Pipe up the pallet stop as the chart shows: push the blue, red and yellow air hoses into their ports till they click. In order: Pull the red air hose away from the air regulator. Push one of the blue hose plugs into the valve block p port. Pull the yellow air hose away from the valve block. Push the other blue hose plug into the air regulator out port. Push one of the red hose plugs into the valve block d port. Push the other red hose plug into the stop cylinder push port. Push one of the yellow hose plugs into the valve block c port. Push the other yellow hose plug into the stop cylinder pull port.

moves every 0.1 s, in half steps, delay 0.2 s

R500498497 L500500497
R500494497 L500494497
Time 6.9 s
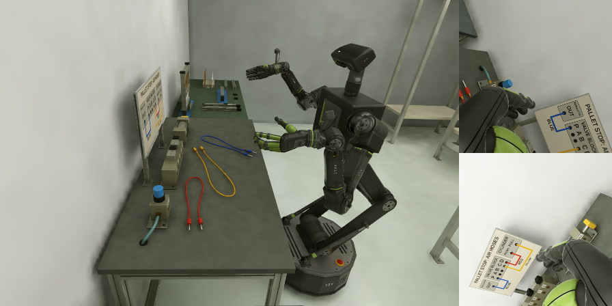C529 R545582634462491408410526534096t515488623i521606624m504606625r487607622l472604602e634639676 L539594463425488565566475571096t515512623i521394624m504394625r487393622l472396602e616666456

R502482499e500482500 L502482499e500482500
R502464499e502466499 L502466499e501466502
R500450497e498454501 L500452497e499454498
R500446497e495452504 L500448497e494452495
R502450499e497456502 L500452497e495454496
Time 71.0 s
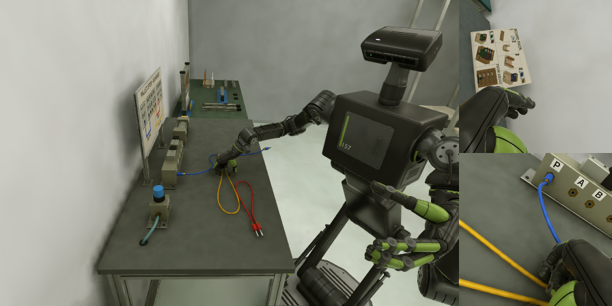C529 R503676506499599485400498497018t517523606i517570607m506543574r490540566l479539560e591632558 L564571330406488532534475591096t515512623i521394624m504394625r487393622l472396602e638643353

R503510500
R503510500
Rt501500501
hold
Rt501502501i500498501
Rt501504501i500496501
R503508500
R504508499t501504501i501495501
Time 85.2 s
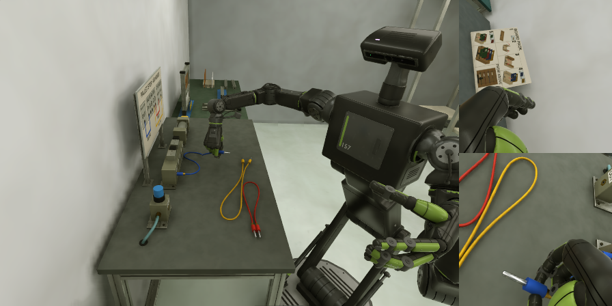C529 R496653512520595523466529411000t517535605i519557607m507545562r490543556l478542551e554590562 L563571330406488532534475591096t515512623i521394624m504394625r487393622l472396602e638643353

R489498460500538497500
R491498462499538496500
R492498463498540497500
R495498464498540497500
R496498465498538497500
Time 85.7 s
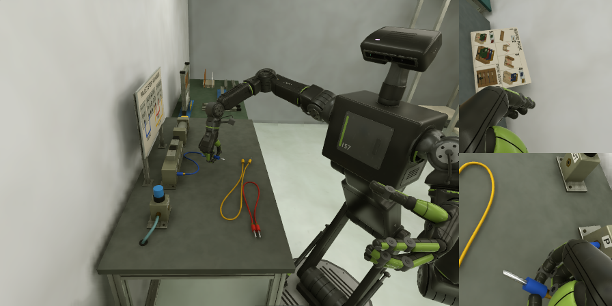C529 R493653501533593514438532429000t517535605i519557607m507545562r490543556l478542551e546573555 L563571330406488532534475591096t515512623i521394624m504394625r487393622l472396602e638643353

R496498465498538497500e485476481
R497498464498538497500e484480479
R499498466498538497500
R500496467498540497500
R501498469498540497500
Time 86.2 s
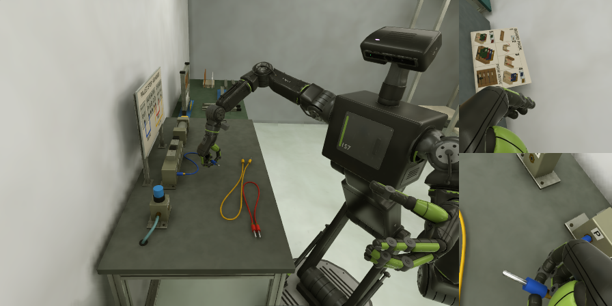C529 R491653490539592498418534454000t517535605i519557607m507545562r490543556l478542551e541567550 L563571330406488532534475591096t515512623i521394624m504394625r487393622l472396602e638643352

R502498470496538498500
R504496469496538498500
R504496469496540498500
R504498469496538498500
R504498469494538499500
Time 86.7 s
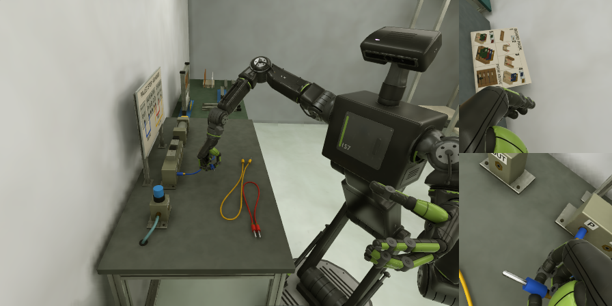C529 R492653481539590481408537485000t517535605i519557607m507545562r490543556l478542551e537559543 L564571330406488532534475591096t515512623i521394624m504394625r487393622l472396602e638643352

R504498469494540499500
R504496469494540499500
R505496468494540499500
R505498468494538499500
R505498468494538502500
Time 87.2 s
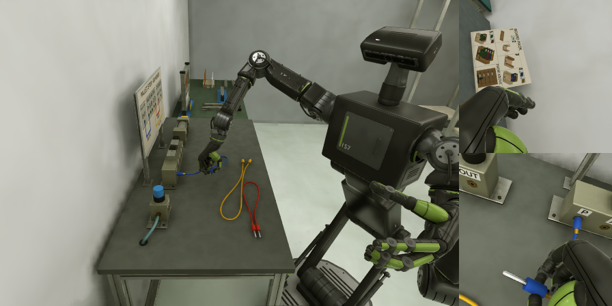C529 R492653472531587463410540517000t517535605i519557607m507545562r490543556l478542551e534553534 L564571330406488532534475591096t515512623i521394624m504394625r487393622l472396602e638643352

R505496468494540502500
R504496466493540501500
R504498466493540501500
R502500470494534502500
R502498483497520502500
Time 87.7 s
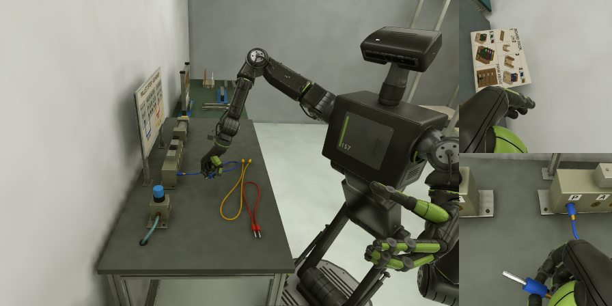C529 R493653463516585450422542545000t517535605i519557607m507545562r490543556l478542551e530552526 L564571330406488532534475591096t515512623i521394624m504394625r487393622l472396602e638643352

hold
hold
hold
hold
hold
